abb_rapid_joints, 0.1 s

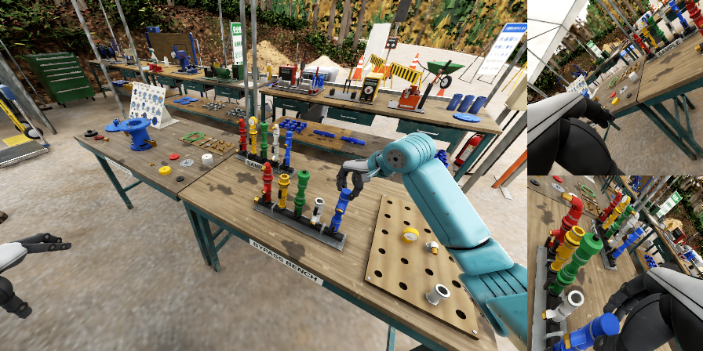R joints 38 39 -12 106 40 -91 16, 531 -323 220, 0 0 -100, 100 8 0, 28, tips 15 24 125, 25 67 126, 7 67 126. L joints 102 111 -110 139 46 -38 41, 373 389 229, 26 -2 -97, -96 10 -26, 96, tips 15 12 123, 21 -106 124, 4 -106 125. Torso joints 366. Base. Head -8 38. Camera 135 -12 619, 78 -11 -61, -14 -99 0
T_ROB_R: MoveAbsJ [38.2,38.9,-12.5,106.3,39.6,-90.7,16.0], vmax, fine, tool0;
T_ROB_R: g_MoveTo 27.6;
T_ROB_R: Set_thumb [15.3,24.3,124.9];
T_ROB_R: Set_index [24.9,66.9,126.2];
T_ROB_R: Set_middle [6.8,66.8,126.4];
T_ROB_L: MoveAbsJ [101.7,110.6,-110.1,139.3,46.4,-38.0,41.1], vmax, fine, tool0;
T_ROB_L: g_MoveTo 96.0;
T_ROB_L: Set_thumb [15.2,12.0,123.1];
T_ROB_L: Set_index [21.2,-105.7,124.2];
T_ROB_L: Set_middle [4.1,-106.2,125.3];
Set_torso [366.2];
Set_base [0.0,0.0,0.0];
Set_head [-8.0,37.9];

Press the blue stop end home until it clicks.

T_ROB_R: MoveAbsJ [39.3,40.1,-11.3,107.7,41.5,-93.1,16.2], vmax, fine, tool0;
T_ROB_R: g_MoveTo 38.2;
T_ROB_R: Set_thumb [15.3,18.3,123.9];
T_ROB_R: Set_index [24.9,74.9,125.2];
T_ROB_R: Set_middle [6.8,74.8,125.4];
T_ROB_L: MoveAbsJ [101.7,110.6,-110.1,139.4,46.4,-38.0,41.1], vmax, fine, tool0;
Set_head [-7.9,37.8];
